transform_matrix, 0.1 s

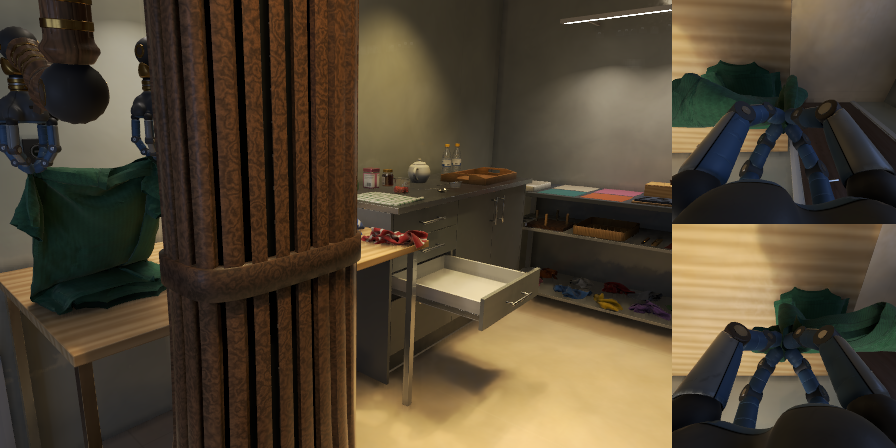R 521 -98 1206, 0 0 -100, 70 72 0, 12, tips 0 -16 174, 12 0 172, -1 15 173, -13 0 172. L 528 217 1195, 1 1 -100, -71 70 0, 7, tips 0 14 174, 12 1 173, 0 -13 173, -13 0 173. Base. Camera -809 518 1319, 69 -69 -22, -71 -70 0
right matrix: -0.715 0.699 0.005 0.521 0.699 0.715 0.002 -0.098 -0.002 0.005 -1.000 1.206; gripper: 0.012; thumb: 0.000 -0.016 0.174; index: 0.012 0.000 0.172; middle: -0.001 0.015 0.173; ring: -0.013 0.000 0.172
left matrix: -0.700 -0.714 0.008 0.528 -0.714 0.700 0.014 0.217 -0.016 0.004 -1.000 1.195; gripper: 0.007; thumb: 0.000 0.014 0.174; index: 0.012 0.001 0.173; middle: 0.000 -0.013 0.173; ring: -0.013 0.000 0.173
base: 0.000 0.000 0.000

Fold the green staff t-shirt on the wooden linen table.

right matrix: -0.715 0.699 0.002 0.503 0.699 0.715 0.001 -0.100 -0.001 0.002 -1.000 1.208; gripper: 0.000; thumb: 0.000 0.004 0.160; index: -0.017 0.000 0.150; middle: 0.000 -0.014 0.151; ring: 0.015 0.000 0.150
left matrix: -0.700 -0.714 0.002 0.507 -0.714 0.700 0.006 0.214 -0.006 0.002 -1.000 1.196; gripper: 0.000; thumb: 0.000 -0.007 0.159; index: -0.018 0.000 0.148; middle: 0.000 0.018 0.148; ring: 0.018 0.000 0.148
